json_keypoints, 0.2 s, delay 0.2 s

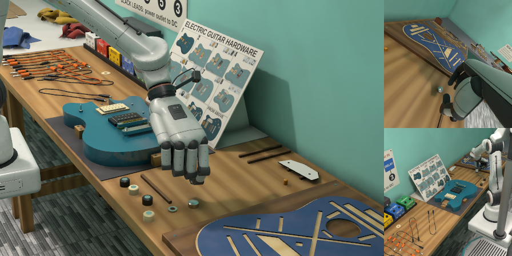R 452 -442 861, -1 -3 -100, 8 -100 3, 16, tips 24 40 155, 24 93 157, 9 62 105, -14 57 94, -30 56 84. Base. Camera -66 -1515 1520, 40 82 -41, 90 -43 2
{"arm": {"points": [453.2, -437.8, 981.4, 451.0, -423.9, 860.9, 453.8, -459.8, 862.1], "thumb": [23.7, 40.1, 154.5], "index": [24.1, 93.3, 156.9], "middle": [9.2, 61.6, 105.4], "ring": [-14.0, 56.9, 93.8], "little": [-30.0, 55.7, 84.2]}, "base": [0.0, 0.0, 0.000]}

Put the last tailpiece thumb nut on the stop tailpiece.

{"arm": {"points": [446.9, -461.0, 946.0, 442.4, -448.8, 825.4, 453.9, -483.0, 826.9], "thumb": [23.8, 39.9, 154.6], "index": [23.8, 93.3, 156.8], "middle": [9.2, 61.6, 104.7], "ring": [-14.0, 56.9, 94.0], "little": [-30.3, 55.8, 83.9]}, "base": [-0.1, -0.1, 0.000]}
